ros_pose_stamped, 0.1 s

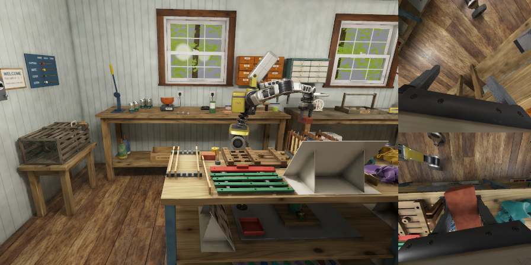R 423 -224 1063, 0 0 -100, 91 42 0, 55. L 361 429 1092, 0 0 -100, -71 71 0, 110. Base. Camera -32 -1894 1403, -19 94 -28, 98 20 1
right_pose: {position: {x: 0.4232, y: -0.2238, z: 1.0629}, orientation: {x: -0.539, y: -0.842, z: 0.000, w: 0.001}}
right_gripper: {position: 0.0545}
left_pose: {position: {x: 0.3610, y: 0.4291, z: 1.0918}, orientation: {x: -0.381, y: 0.924, z: 0.002, w: 0.000}}
left_gripper: {position: 0.1100}
base: {forward: 0.0000, left: 0.0000, turn_left: 0.000}

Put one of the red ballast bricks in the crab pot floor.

right_pose: {position: {x: 0.4230, y: -0.2238, z: 1.0643}, orientation: {x: -0.539, y: -0.842, z: 0.000, w: 0.001}}
right_gripper: {position: 0.0445}
left_pose: {position: {x: 0.3606, y: 0.4291, z: 1.0920}, orientation: {x: -0.381, y: 0.924, z: 0.002, w: 0.001}}
base: {forward: 0.0000, left: 0.0000, turn_left: -0.094}
